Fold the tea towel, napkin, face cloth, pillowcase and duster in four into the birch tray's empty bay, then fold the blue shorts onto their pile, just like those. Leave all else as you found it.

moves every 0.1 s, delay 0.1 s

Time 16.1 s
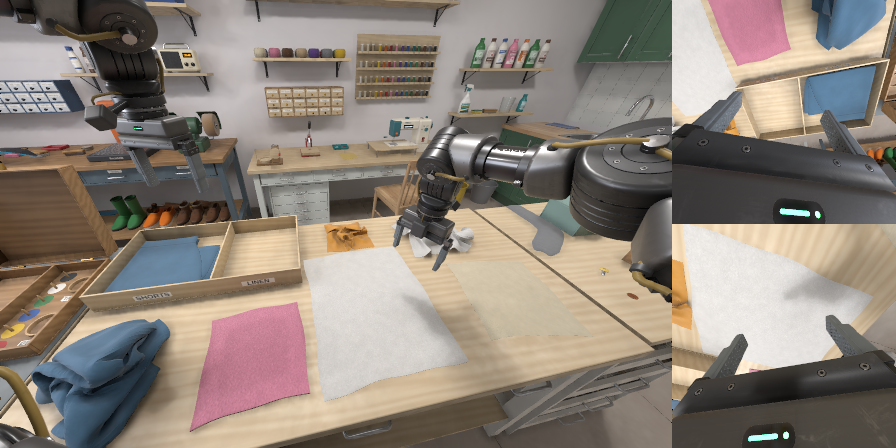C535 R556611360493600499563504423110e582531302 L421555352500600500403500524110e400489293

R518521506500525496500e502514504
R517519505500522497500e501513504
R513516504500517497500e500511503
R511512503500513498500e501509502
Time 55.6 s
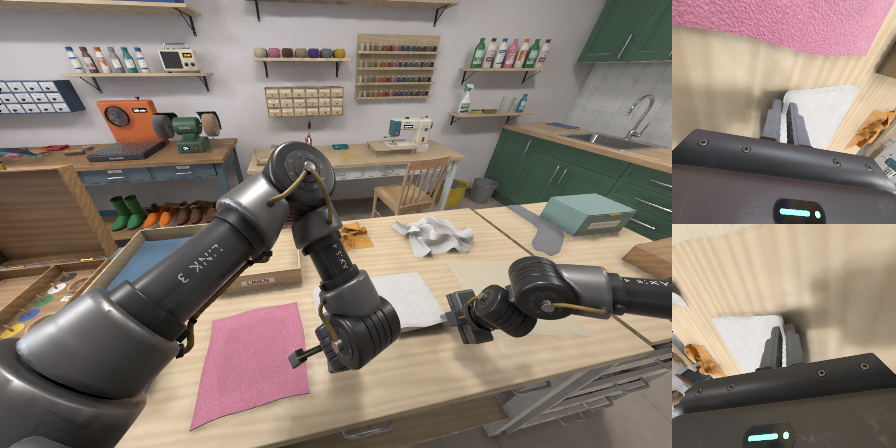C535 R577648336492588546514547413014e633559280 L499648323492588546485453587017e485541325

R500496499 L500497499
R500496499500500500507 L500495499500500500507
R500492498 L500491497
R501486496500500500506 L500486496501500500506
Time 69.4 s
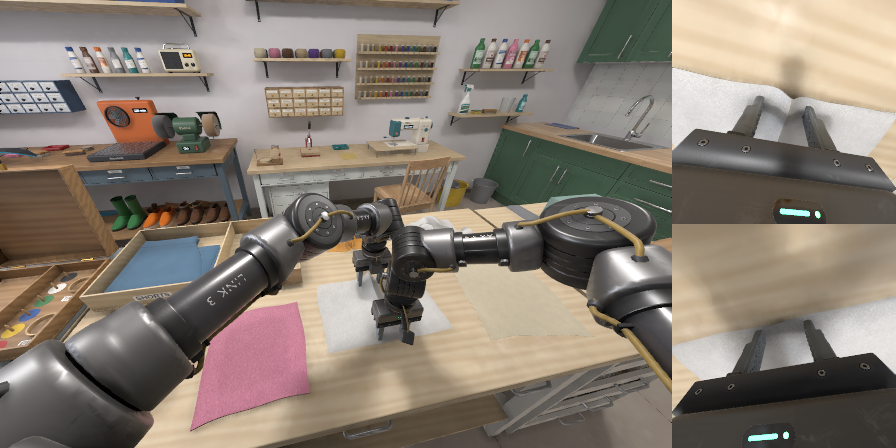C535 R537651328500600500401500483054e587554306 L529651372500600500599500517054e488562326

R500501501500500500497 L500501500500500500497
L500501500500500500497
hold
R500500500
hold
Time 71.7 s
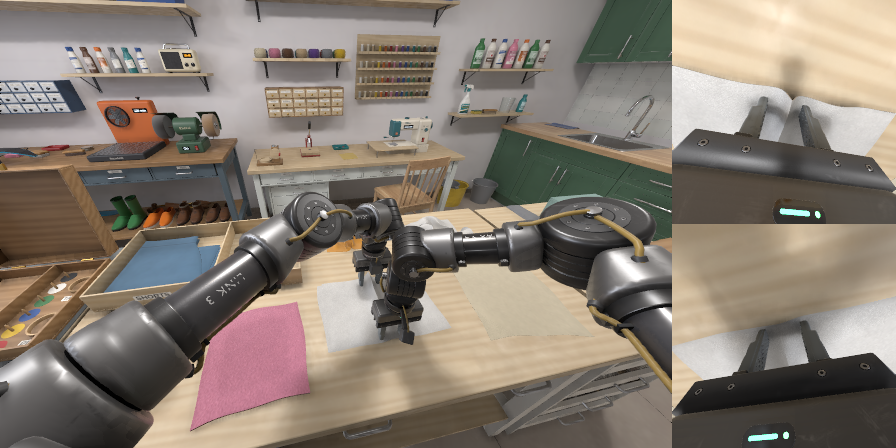C535 R538651328500600500401500483044e587554306 L529651372500600501599500517044e488562327

hold
hold
R500501500500500500496 L500502500499500500496
hold
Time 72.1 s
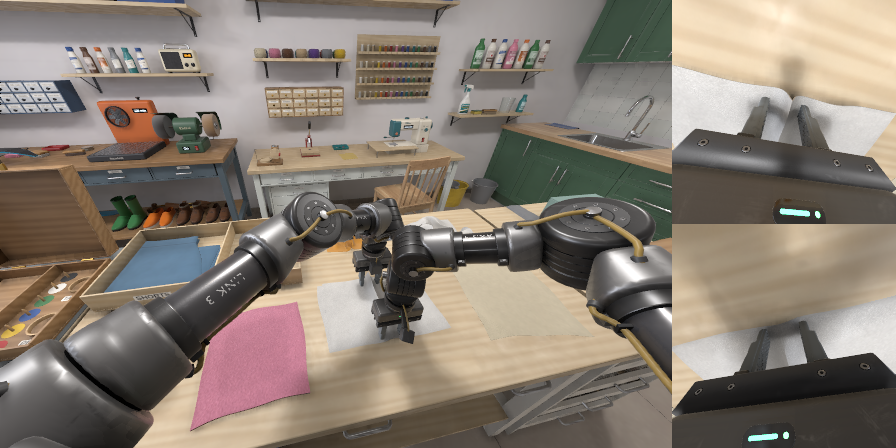C535 R538651328500600500401500483038e587554306 L529651372500600501599500517037e488562327

hold
hold
R500502500500500500496 L500502500500500500497
hold
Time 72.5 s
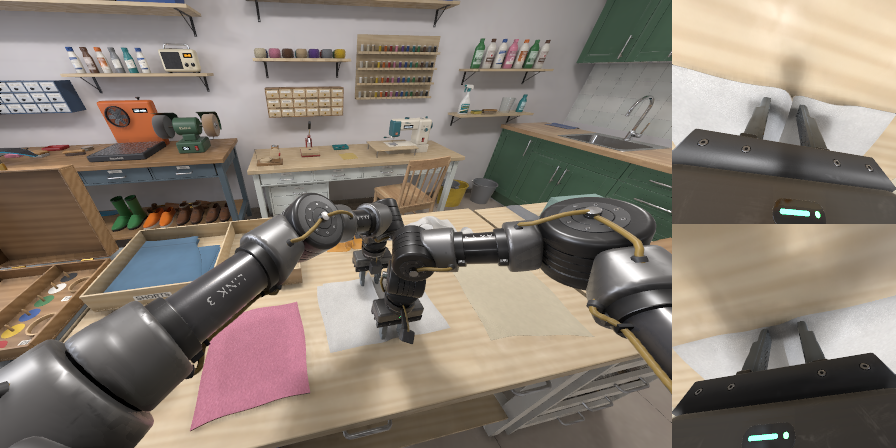C535 R538651328500600500401500483034e587554306 L529651372500600500599500517035e488562326

hold
hold
R500501500500500500496 L500502500500500500496
hold
hold
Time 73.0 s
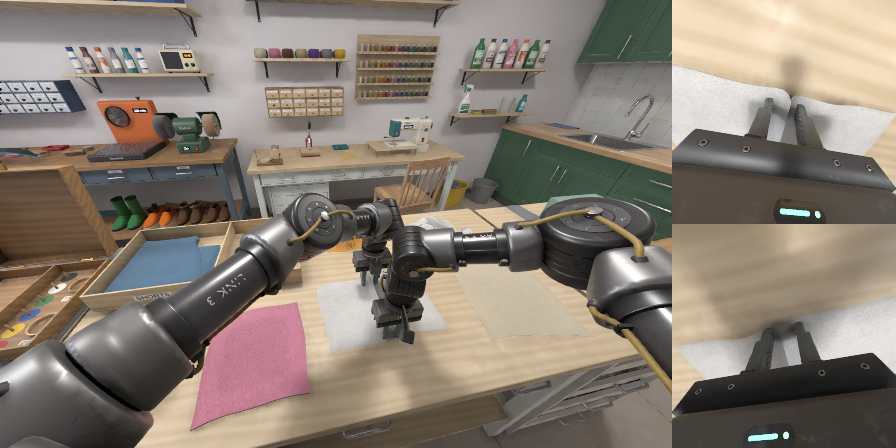C535 R538651328500600500401500483031e587554306 L529651372500600500599500517031e488562326

hold
R500502501500500500496 L500502500500500500496
hold
hold
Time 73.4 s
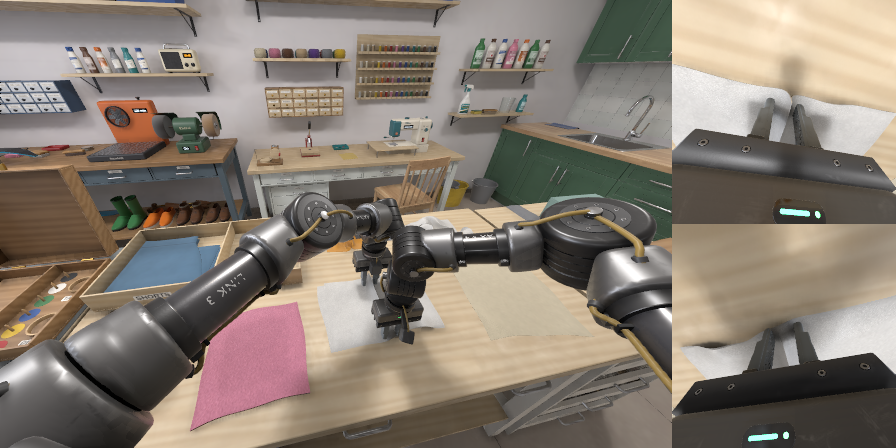C535 R538651328500600500401500483028e587554306 L529651372500600501599500517027e488562326

hold
R500501500500500499496 L500502500500500500496
hold
hold
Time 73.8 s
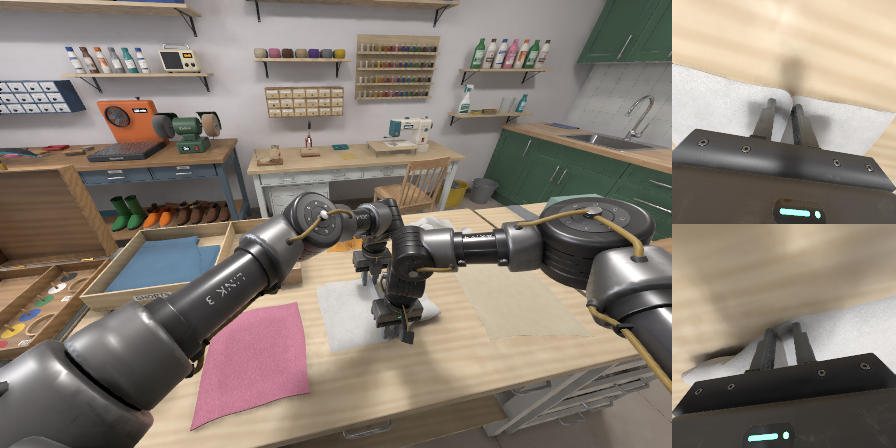C535 R537651328500600500401500483024e587554306 L529651372500600501599500517024e488562327

hold
R501502500500500500496 L500502501500500500496
hold
hold
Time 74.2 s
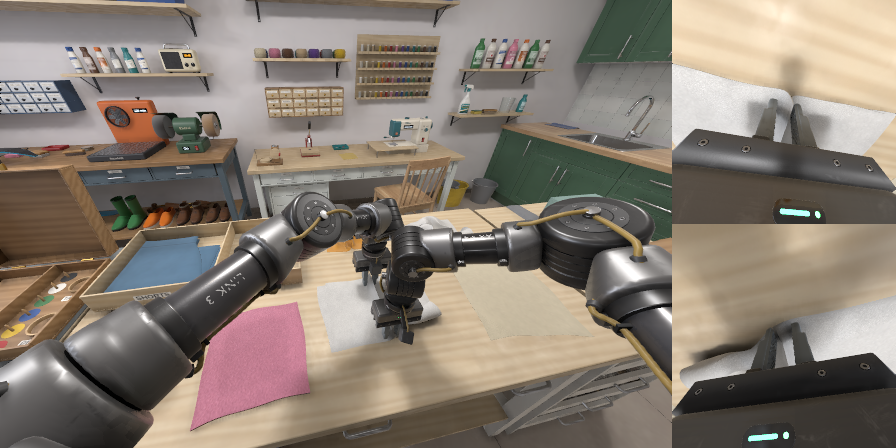C535 R538651328500600501401500483022e587554306 L529651372500600501599500517020e488562327

R501502500499500500500
R501502500499500500494 L499502500500500500497
hold
hold
hold
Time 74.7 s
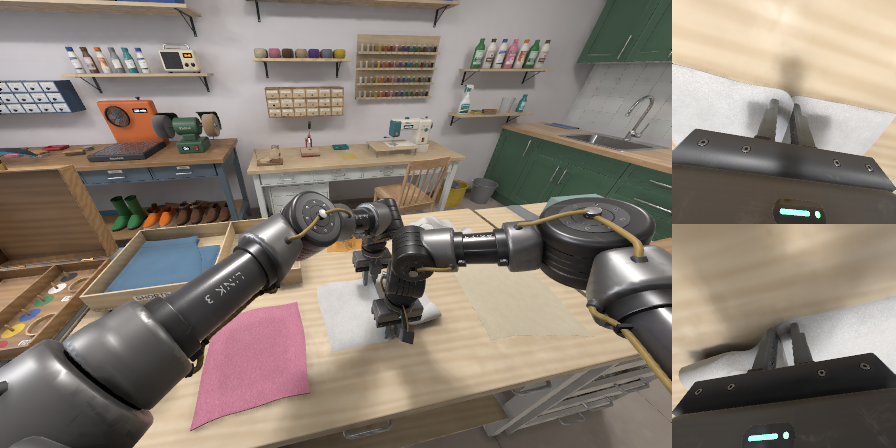C535 R538651328500600500401500483020e587555306 L529651372500600501599500517017e487562327

R500502500500500500493 L500502500499500500496
hold
hold
hold
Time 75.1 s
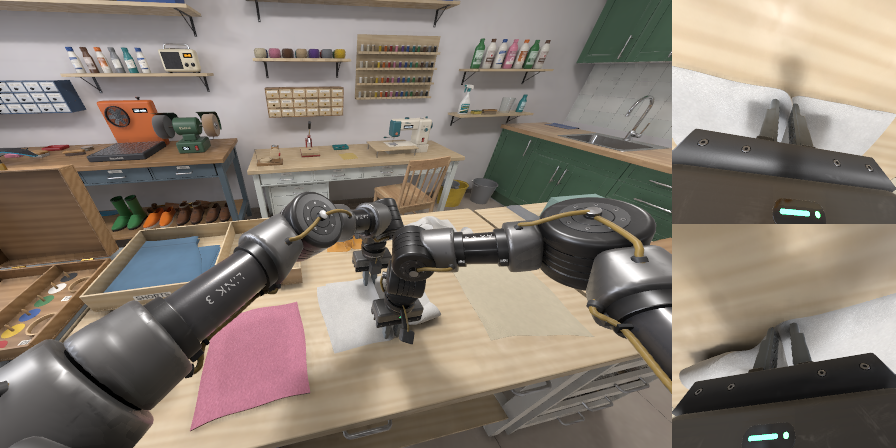C535 R537651328500600500401500483018e587555306 L529651372500600500599500517014e488562327

R501502500500500499491 L500501501500500500496
R501502500500500499491
hold
hold
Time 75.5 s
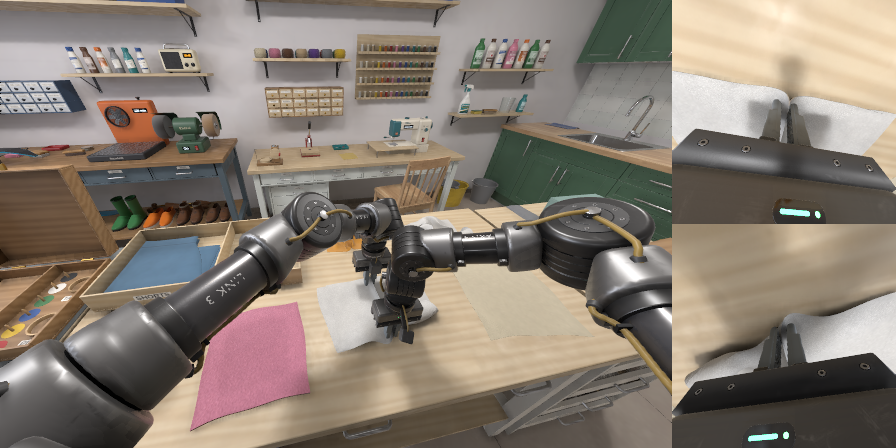C535 R538651328500600500401500483010e587554306 L529651372500600500599500517010e488562327

R501502500500500500497 L500502501501500500497
hold
R500501499499500500504 L499501501500500500504
hold
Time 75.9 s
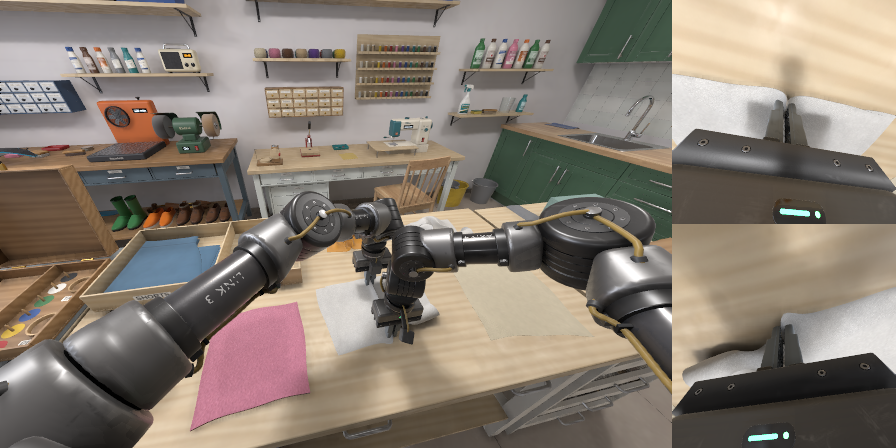C535 R538651329500600501401500483005e587554306 L529651372501600501599499517005e487562327

R500502500499500500497 L500502501500500501497
R500501500500500500497 L500502500500500501497
hold
R500502500500500500504 L499502500500500500504
